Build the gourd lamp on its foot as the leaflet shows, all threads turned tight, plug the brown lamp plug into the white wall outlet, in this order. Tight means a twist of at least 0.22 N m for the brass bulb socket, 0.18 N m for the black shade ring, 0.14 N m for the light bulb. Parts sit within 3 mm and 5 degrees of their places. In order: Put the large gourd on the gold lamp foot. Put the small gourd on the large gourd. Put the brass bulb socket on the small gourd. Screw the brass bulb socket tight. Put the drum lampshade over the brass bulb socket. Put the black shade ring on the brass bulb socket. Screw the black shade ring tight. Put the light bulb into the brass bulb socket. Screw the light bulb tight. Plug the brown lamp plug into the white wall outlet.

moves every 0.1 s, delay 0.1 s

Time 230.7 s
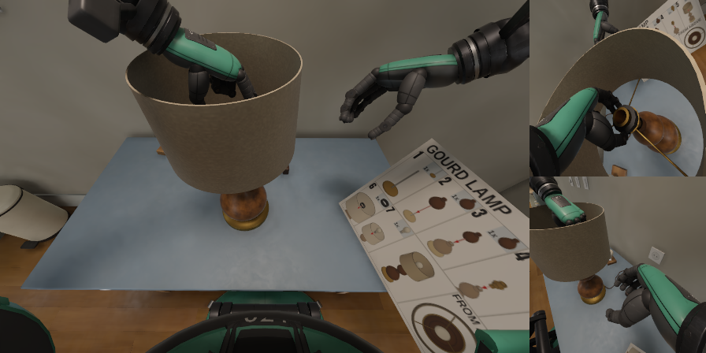C553 R545549319453582467442500582047t515516624i521578625m504578625r487578622l473580610e626530246 L483549319500600501405501468046t512483624i524419626m506425625r490457556l478459551e389509268 E500545

L500499496t500502500i500499500m501499499
L500496497499500500500t500503500i500498500m501499499
L500489498499499500500t501508501i500493500m500492500r500501502l500501502
L499479499t502513501i500488500m500485500r500502506l501502505
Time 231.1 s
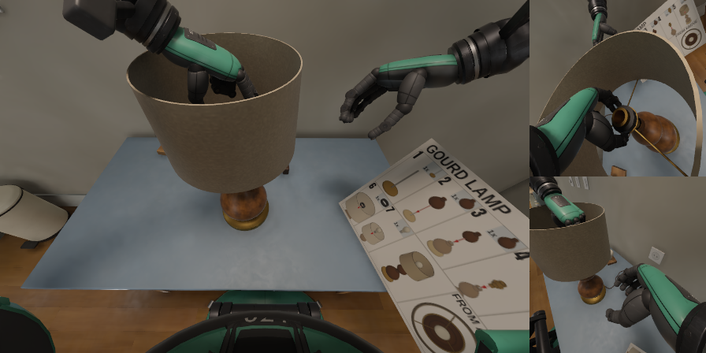C553 R545549319453582467442500582047t515516624i521578625m504578625r487578622l473580610e626530246 L483549319500600501405500470051t512485624i524416626m507420625r490457556l478459551e389509268 E500545

L499468500t502512500i499491500m500486500r500501504
L500459501i499497500m500493500r500503504e506485499
L498453503500498500500t501503500i500501500m500499500r500502504l500500502e508482499
L495450506500496500500i500502500m500501500e509483500
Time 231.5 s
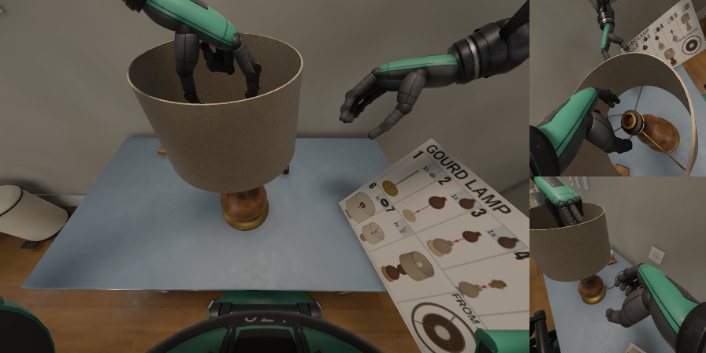C553 R545549319453582467442500582047t515516624i521578625m504578625r487578622l473580610e626530246 L483537319500600500405500469077t514498624i524406626m507406625r490459561l479461555e390505268 E500545

L490453512499494500500l500500502e509484500
L486459518499493500500r500500502
L480468527500492500500r500499502l500500502
L475477533500491500500
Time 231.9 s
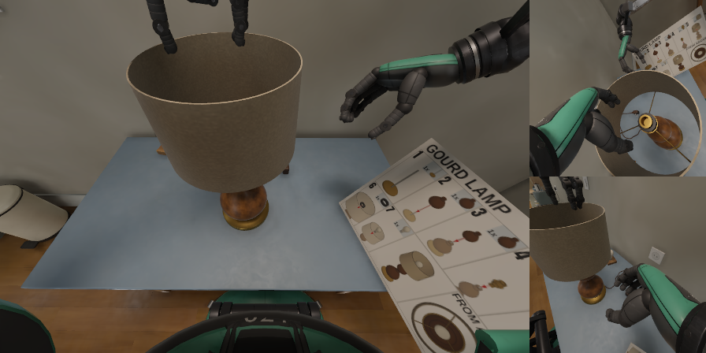C553 R545549319453582467442500582047t515516624i521578625m504578625r487578622l473580610e626530247 L479517324500600500408500461077t515499625i524407626m507407625r490461565l478461558e394499268 E500545

L472488538500491500500
L470497540500490500500l501500501e505499505
L470506540500490501500e504501505
L471513538500491501500e503504506
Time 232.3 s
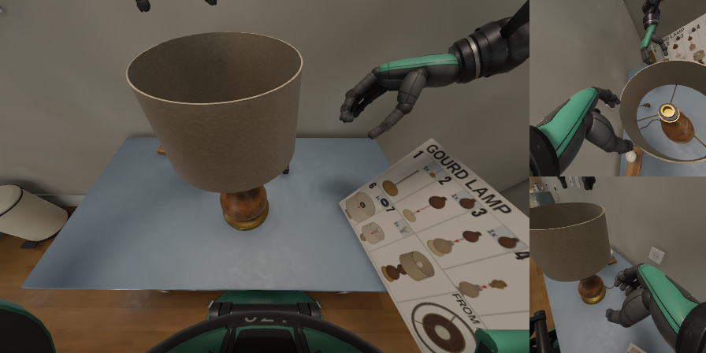C553 R545549319453582467442500582047t515516624i521578625m504578625r487578622l473580610e626530246 L468511339501600499414500450077t515499625i524407626m507407625r490460566l478461559e397498271 E500545

L472522537500491500500e501509507
L473528536501490500500e499511506
L474534534501490500500e498512506
L476537531501490500500
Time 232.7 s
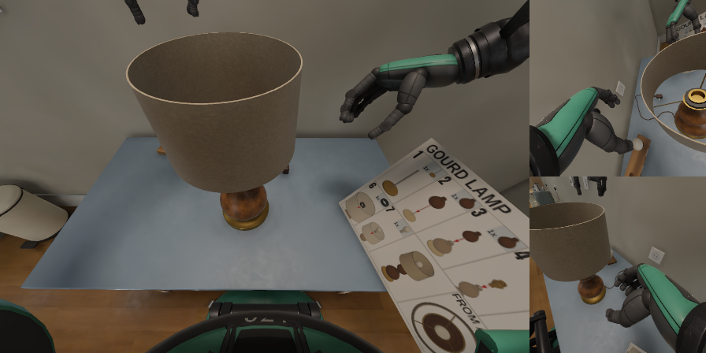C553 R545549319453582467443500582047t515516624i521578625m504578625r487578622l473580610e626530246 L456519354501600499421500438077t515499625i524407626m507407625r490460566l479461560e397500273 E500545

L479541527500490501500
L481544524500490501500
L484546522500490500500
L485548520501490500500e496515503
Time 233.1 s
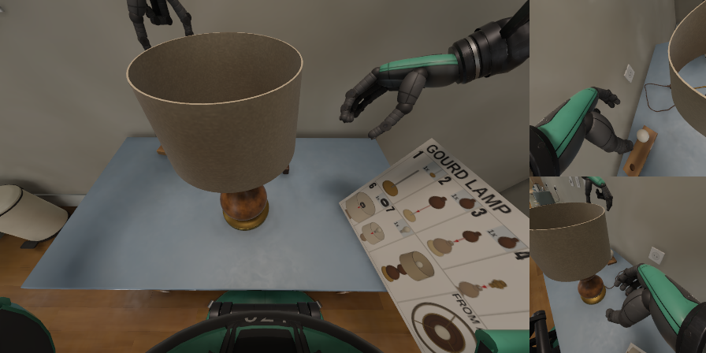C553 R545549319453582467442500582047t515516624i521578625m504578625r487578622l473580610e626530246 L447536366500600498431499428077t515499625i524407626m507407625r490460566l479461560e397507276 E500545

L487550516501490500500e496513502
L489551513501490500500e496514502
L491553511500490500500e498515503
L493554510500490500500e499515503
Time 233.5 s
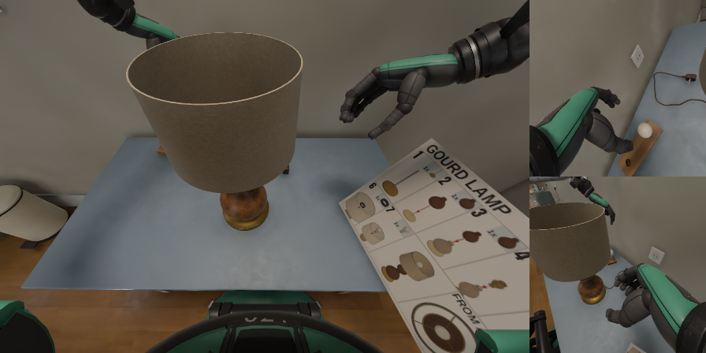C553 R545549319453582467442500582047t515516624i521578625m504578625r487578622l473580610e626530246 L442557374501600499442500419077t515499625i524407626m507407625r490460566l479461560e395513277 E500545

L495554508500490500500e500516504
L495554506501491500500e501516506
L496552504501491500500e502514505
L497550503500491500500e504514506
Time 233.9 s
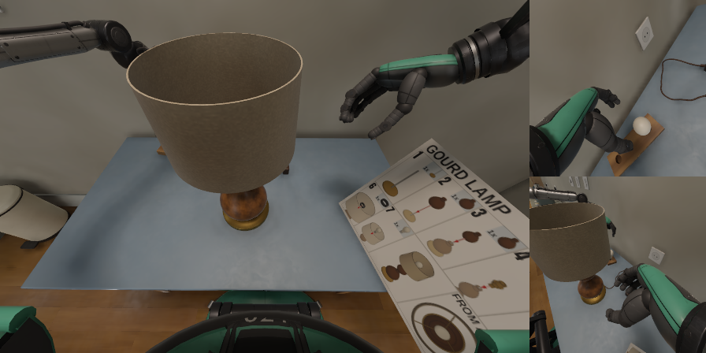C553 R545549319453582467442500582047t515516624i521578625m504578625r487578622l473580610e626530246 L439580377501600499454499411077t515499625i524407626m507407625r490460566l479461560e395520279 E500545

L499542503500493500500e505511505
L499535502501495501500
L499523501501497501500
L500513500500498500500
